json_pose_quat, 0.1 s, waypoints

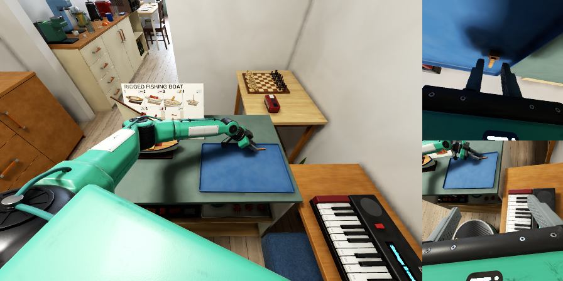R 382 -439 435, 52 55 -66, 60 -78 -18, 110. L 714 34 34, 30 -64 -71, 90 43 -1, 28. Base. Head 23 48. Camera 127 28 686, 61 26 -74, 39 -92 0
{"right": {"position": [0.382, -0.439, 0.435], "rotation": [0.208, -0.873, -0.257, -0.358], "gripper": 0.110}, "left": {"position": [0.714, 0.034, 0.034], "rotation": [0.320, 0.491, 0.783, -0.207], "gripper": 0.028}, "base": [0.000, 0.000, 0.000], "head": [0.401, 0.837]}

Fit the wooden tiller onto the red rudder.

{"right": {"position": [0.382, -0.439, 0.436], "rotation": [0.207, -0.873, -0.258, -0.359]}, "left": {"position": [0.714, 0.034, 0.022], "rotation": [0.323, 0.495, 0.780, -0.207]}, "base": [0.000, 0.000, -0.001], "head": [0.398, 0.836]}
